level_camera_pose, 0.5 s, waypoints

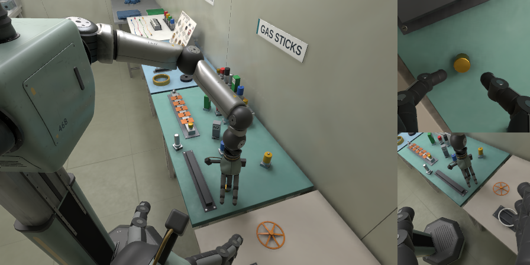R -22 337 152, 28 58 77, 90 13 -42, 126, tips 0 -75 145, 23 74 147, 0 74 147, -23 74 147. L 116 742 539, 0 100 -1, 10 1 99, 43, tips 0 31 144, 23 -102 129, 0 -29 147, -23 -103 129. Base. Camera 798, 0 67 75, 100 0 0
R494584288528558577590513458126t500500500i500500500m500500500r500500500 L529685385500600499510501599043t500500500i500500500m500500500r500500500 B500500500

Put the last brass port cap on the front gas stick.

L529695384499600495510505599043m500499500
